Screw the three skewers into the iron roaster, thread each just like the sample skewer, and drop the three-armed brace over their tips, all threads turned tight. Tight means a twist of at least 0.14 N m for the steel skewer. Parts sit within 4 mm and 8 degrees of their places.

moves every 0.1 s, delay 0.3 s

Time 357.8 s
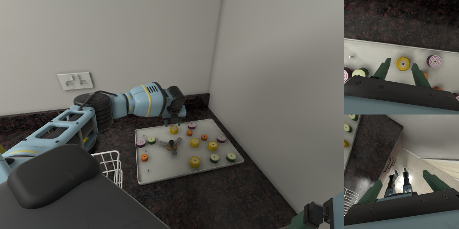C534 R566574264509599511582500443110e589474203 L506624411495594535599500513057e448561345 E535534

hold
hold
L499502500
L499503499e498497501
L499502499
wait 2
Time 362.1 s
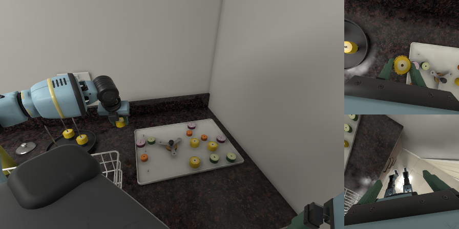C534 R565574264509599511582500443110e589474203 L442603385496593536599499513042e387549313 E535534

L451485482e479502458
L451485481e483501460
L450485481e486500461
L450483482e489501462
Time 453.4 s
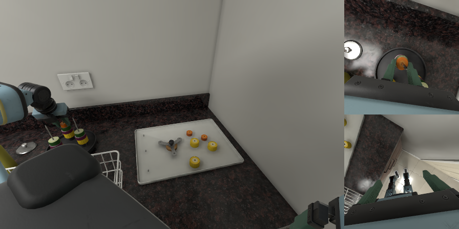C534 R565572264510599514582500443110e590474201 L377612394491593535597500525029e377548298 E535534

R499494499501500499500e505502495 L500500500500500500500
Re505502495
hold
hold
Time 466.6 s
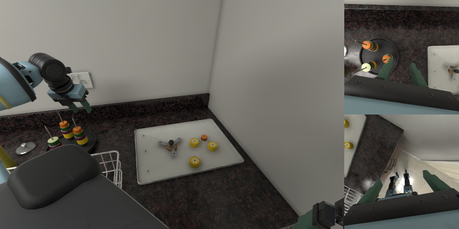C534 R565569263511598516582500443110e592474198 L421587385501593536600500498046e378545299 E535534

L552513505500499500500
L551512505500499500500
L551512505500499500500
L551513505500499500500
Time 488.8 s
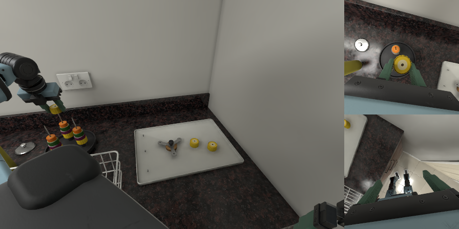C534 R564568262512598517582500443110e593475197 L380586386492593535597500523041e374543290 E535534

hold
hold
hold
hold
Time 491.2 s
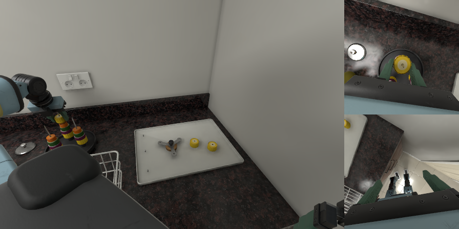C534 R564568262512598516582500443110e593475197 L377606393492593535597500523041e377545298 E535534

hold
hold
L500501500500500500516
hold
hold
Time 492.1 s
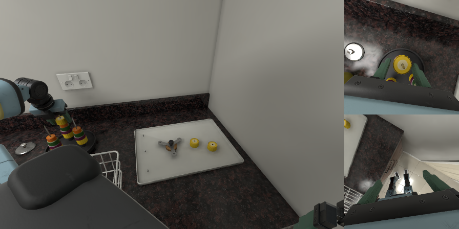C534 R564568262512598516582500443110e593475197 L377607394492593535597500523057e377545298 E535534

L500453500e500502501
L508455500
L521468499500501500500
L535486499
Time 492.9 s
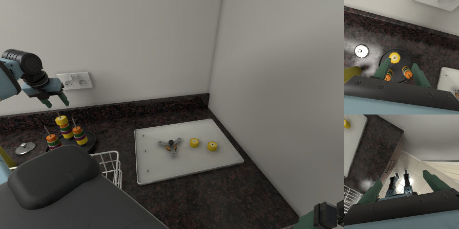C534 R564568262512598516582500443110e593475197 L391585393492593535598500521057e378544299 E535534

L553512497500502500500
L553512497500502499500
L553512497500502499500
L553512497499502500500
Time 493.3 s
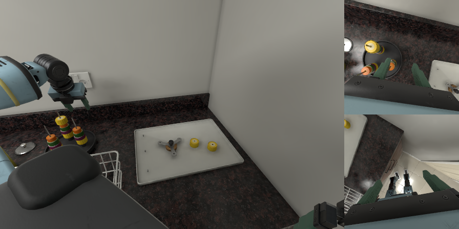C534 R564568262512598516582500443110e593475197 L414590391493593535598501519057e381545304 E535534

L552513498499502500500
L552512498500502500500
L553512497500503500500
L553512497
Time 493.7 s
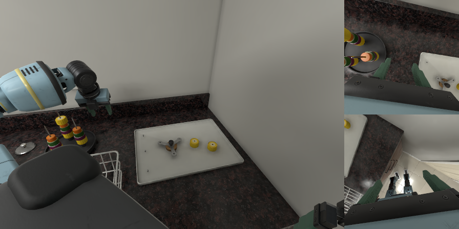C534 R564568262512598516582500443110e593475197 L437595390494594535599500516057e388548314 E535534

L553512497500502500500e527508525
L552512497500502500500
L552511498500502500500
L552513497500502500500
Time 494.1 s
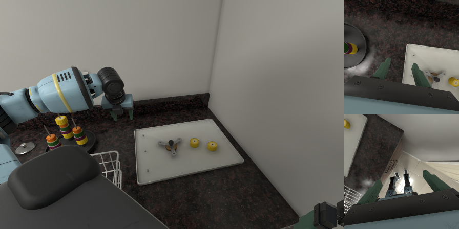C534 R564568262512598516582500443110e593475197 L458600389495594535599500513057e399553326 E535534

L553512497500502499500
L553512497500502499500
L553512498500502500500
L552512498500503500500e544507514
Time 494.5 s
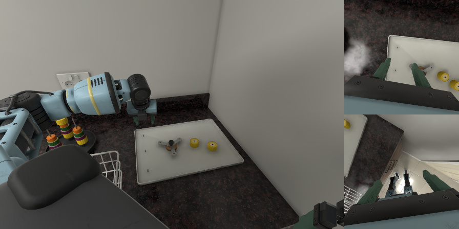C534 R564568262512598516582500443110e593475197 L484606388496594535600500510057e415558336 E535534

L552512497e545506512
L553511498501502500500e546507509
L553514497500502500500e548508506
L550514498500502499500
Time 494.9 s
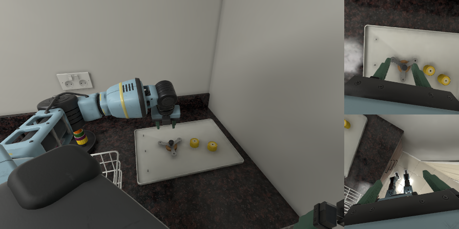C534 R564568263512598517582500443110e593475197 L504611387497594535600500507057e435561343 E535534

L543520497
L529524497500501500500
L514521499501501500500
L504514500
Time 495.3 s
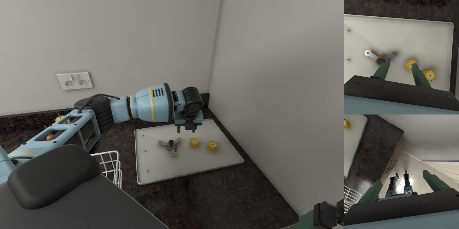C534 R564568263512598516582500443110e593475197 L527617386498594535600500504057e455565344 E535534

hold
L499501501
hold
hold
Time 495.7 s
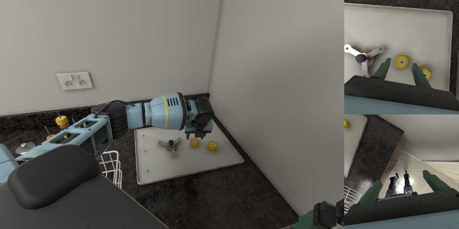C534 R564568262512598516582500443110e593475197 L532625385498593536600500503057e459568343 E535534

L500500500
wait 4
L500501499
L499502499
hold
hold
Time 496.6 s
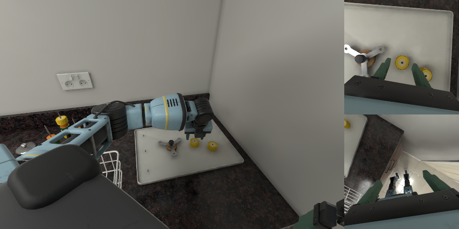C534 R564568263512598516582500443110e593475197 L532625385499593536600500503057e459568343 E535534

L501513500
L502524500
L501525500
L501517501
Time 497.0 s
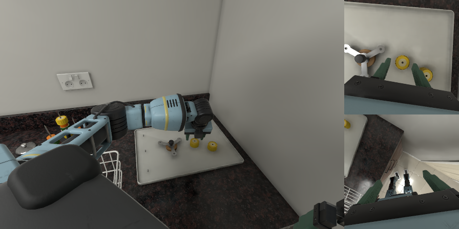C534 R564568263512598517582500443110e593475197 L532627385499593536600500503057e459569343 E535534

L500510500
hold
hold
hold
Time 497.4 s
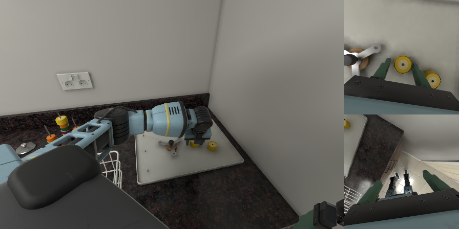C534 R564568262512598516582500443110e593475197 L533635385499593536600500503057e460573342 E535534

hold
L500500500500500500460
L500500500500500500460
L500500500500500500460
L500500500500500499490
L500492500500500499490
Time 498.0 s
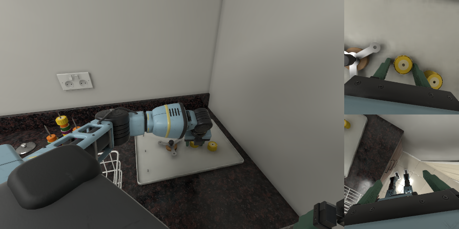C534 R564568263512598516582500443110e593475198 L533635385499593536600500503047e460573342 E535534

L498478500500500500490
L488467499500500500490
L473467497
L459472497
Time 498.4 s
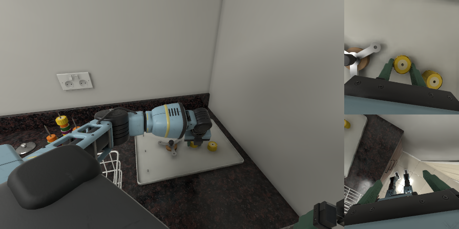C534 R564568262512598516582500443110e593475197 L532631385499593536600500503042e459571342 E535534

L451479497
L447484496
L447485496e450486492
L448485496
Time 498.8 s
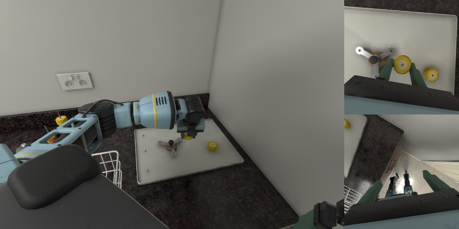C534 R564568263512598516582500443110e593475197 L519619384500593536600499503042e442566343 E535534

L448485495
L447484496
L448485496
L448485496
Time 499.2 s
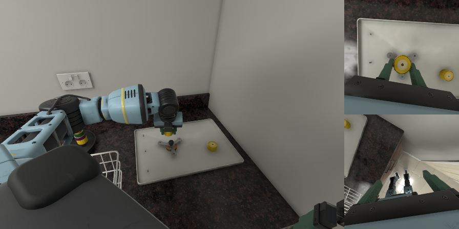C534 R564568262512598516582500443110e593475197 L496613382499593536600499503042e419560338 E535534

L448485496500500501500
L448485496
L449485496
L448485496
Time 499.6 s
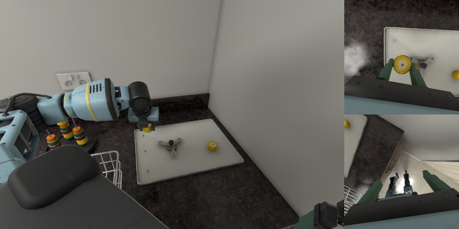C534 R564568262512598516582500443110e593475197 L473606381499593536600499503042e400554327 E535534

L448484496
L448484496
L448485496
L448485497e481493466
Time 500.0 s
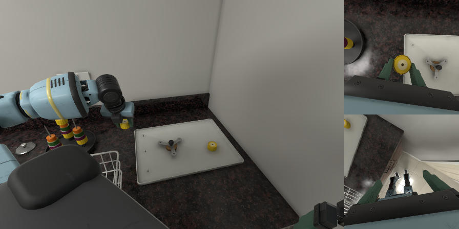C534 R564568262512598516582500443110e593475197 L447598379499593536600500503042e386548312 E535534

L448484497
L449485496
L449486496
L452487497
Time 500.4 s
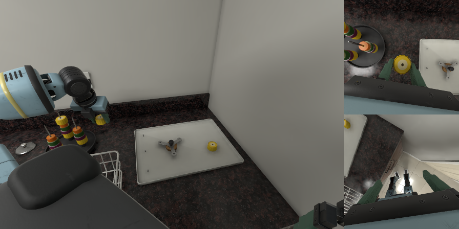C534 R564568263512598517582500443110e593475197 L427592378499593536600500503042e377544296 E535534

L458491497
L469500498
L484510499
L495512500
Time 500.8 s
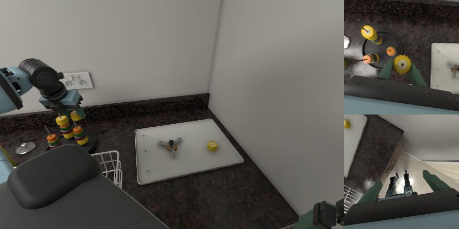C534 R564568263512598516582500443110e593475198 L403586376499593536600500503042e373541285 E535534

L499506500
Le500504500
hold
hold
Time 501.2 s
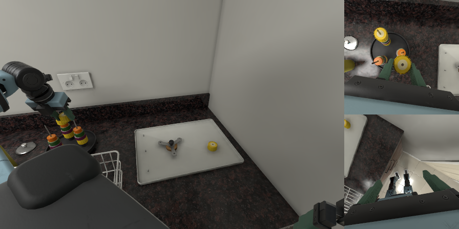C534 R564568263512598516582500443110e593475197 L399590376499593536600500503042e372541283 E535534

hold
L500500500
hold
hold
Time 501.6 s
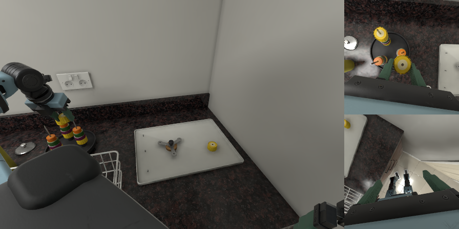C534 R564568262512598516582500443110e593475197 L399590375499593536600500503042e372542283 E535534

hold
hold
L500498501
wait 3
L500501511
L500503521
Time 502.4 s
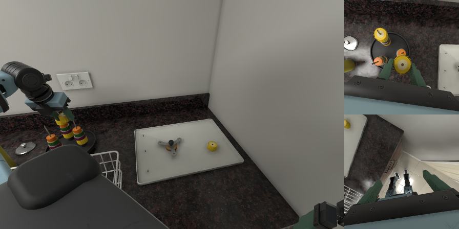C534 R564568262512598516582500443110e593475197 L399589375499593536600500503042e372542283 E535534

L500506520
L499509513
L499511505
L500515501
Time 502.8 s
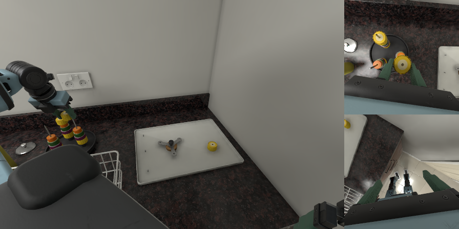C534 R564568262512598516582500443110e593475197 L399590381499594535600500503042e374543289 E535534

L500525500
L500534500
L500529500
L500519500
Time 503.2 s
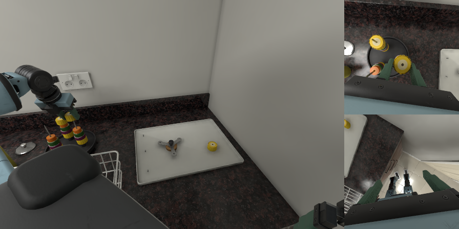C534 R564568262512598517582500443110e593475198 L398596383499593536600500503042e374543291 E535534

L500509500
hold
hold
hold
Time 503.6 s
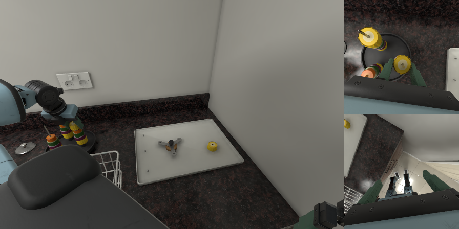C534 R564568262512598516582500443110e593475197 L398607383499593536600500503042e375543291 E535534

hold
L500501500500500500515
hold
hold
hold
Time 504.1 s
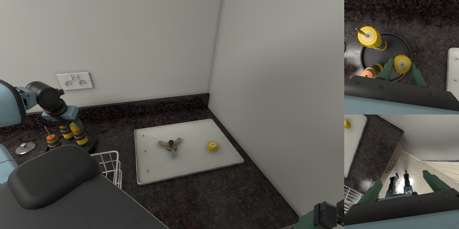C534 R564568262512598516582500443110e593475197 L398607383499593536600500503054e375543291 E535534

L500491500
L500477500e499502498
L500463500e499502498
L500453500e499501498
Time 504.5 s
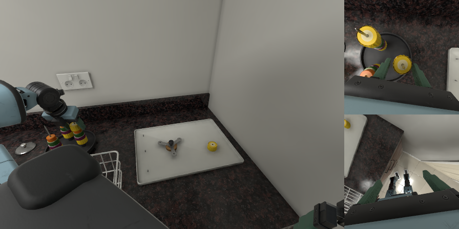C534 R564568262512598516582500443110e593475197 L398606383499593536600500503057e375543291 E535534

L507456500
L521468500
L535486500
L546501500500499500500
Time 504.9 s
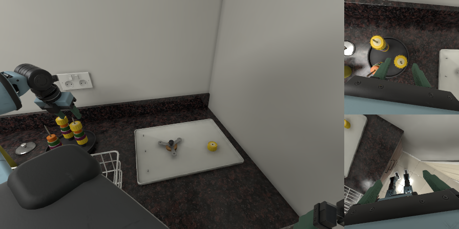C534 R564568263512598517582500443110e593475198 L401587383499593536600500503057e375543291 E535534

L551510499
L553512499500499500500
L553512499500498500500
L553513499
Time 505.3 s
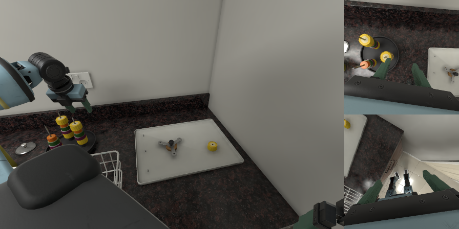C534 R564568263512598516582500443110e593475198 L421587383498593536600500504057e378544298 E535534

L553512499500499500500
L552512499
L552512499500499500500
L553512499500499499500
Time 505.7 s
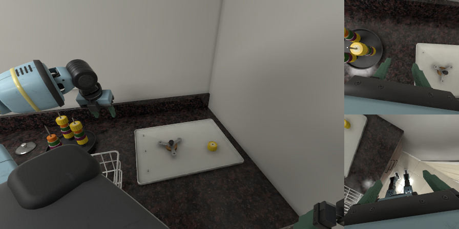C534 R564568263512598516582500443110e593475198 L445592382497593536600500507057e385547311 E535534

L553512499500499499500
L552512499500498500500e537510531
L553512499
L553512500500499500500
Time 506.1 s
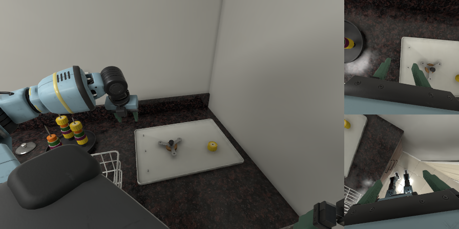C534 R564568263512598516582500443110e593475197 L468598382497593536600500509057e398553325 E535534

L552512499
L552512499500499500500
L552512499
L553512499500499500500
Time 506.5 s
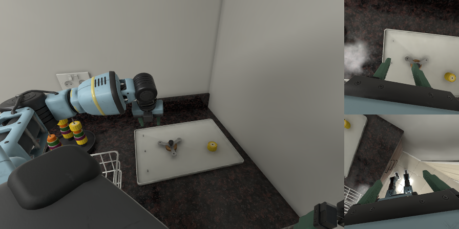C534 R564568262512598516582500443110e593475197 L491603381496593536599500510057e417557337 E535534

L553512499500498499500
L552512499
L552512499500499500500
L553512499500499500500e553503501
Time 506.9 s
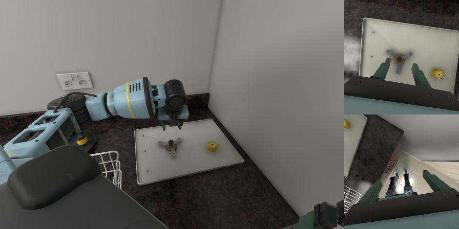C534 R564568262512598516582500443110e593475197 L511607381495594535599500513057e438562343 E535534

L553512499e553501497
L553511500501499500500
L550515500
L543521499500499499500
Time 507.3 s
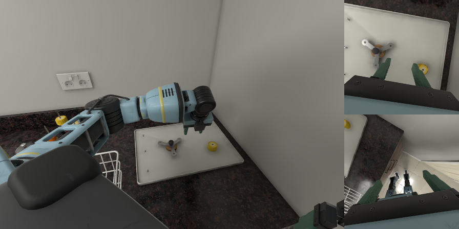C534 R564568262512598516582500443110e593475197 L534613380495594535599501514057e462564344 E535534

L530523500
L514520500
L503514501
L500506501
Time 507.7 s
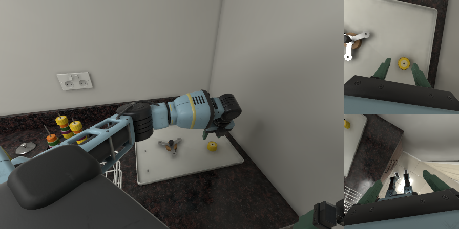C534 R564568263512598516582500443110e593475197 L553621380494594535599500516057e482567338 E535534

hold
hold
hold
hold
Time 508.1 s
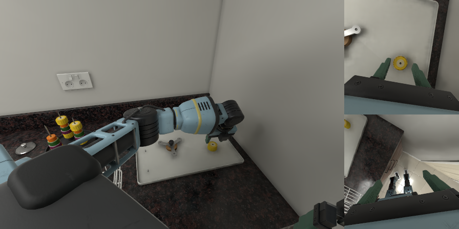C534 R564568263512598516582500443110e593475197 L554625380495593535599500515057e483569337 E535534

hold
hold
L500502499
L499503499
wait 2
L499512499
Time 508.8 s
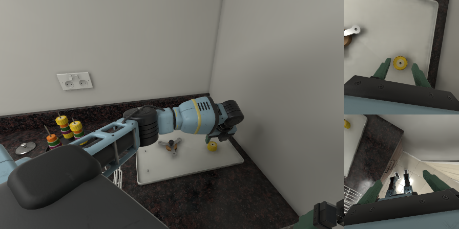C534 R564568263512598516582500443110e593475197 L554625380495593535599500515057e483569338 E535534

L498524498
L499525498
L500517500
L500509500
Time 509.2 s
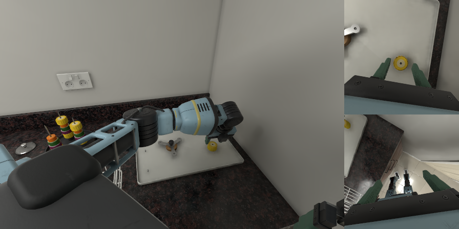C534 R564568263512598516582500443110e593475198 L553631379494594535599500515057e483572337 E535534

hold
hold
L500501500
hold
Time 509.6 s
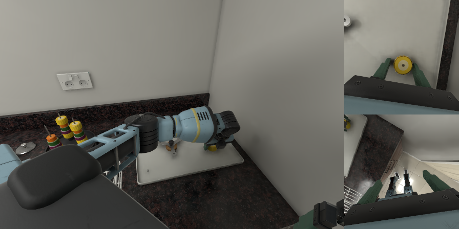C534 R564568263512598516582500443110e593475197 L553635379495593535599500515057e483574336 E535534

hold
L500501500500500500460
L500501500500500500460
L500501500500500500460
L500501500500500500490
L499493500500500500490
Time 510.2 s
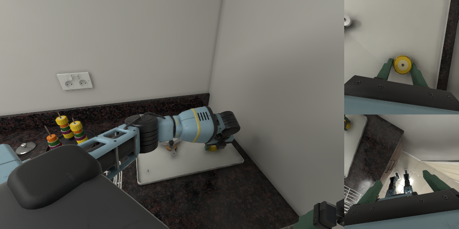C534 R564568263512598516582500443110e593475198 L553635379495593535599500515043e483574336 E535534

L497478500500500500490
L487467500
L471467497
L457475495e453489515
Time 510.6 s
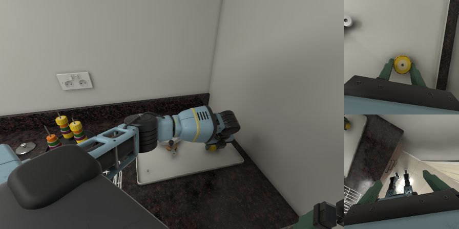C534 R564568262512598516582500443110e593475197 L552629379495593536599500515042e481572337 E535534

L449482495e447491512
L446486495e445493508
L445488494
L446488494
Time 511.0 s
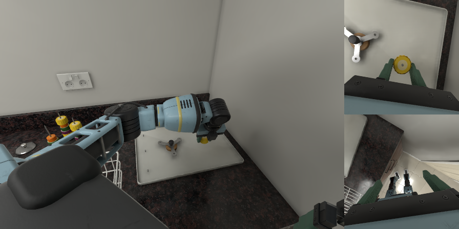C534 R564568263512598516582500443110e593475197 L533619377495593536599499515042e463568343 E535534

L446488494
L445488494
L445488495
L446488495
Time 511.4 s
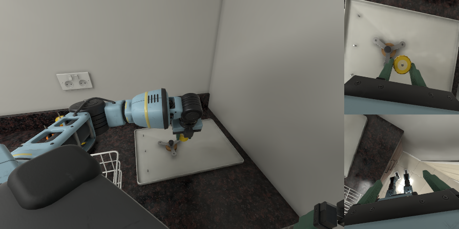C534 R564568262512598517582500443110e593475197 L513614375495593536599499516042e438565343 E535534

L446489494
L446488494
L446488494
L447488494
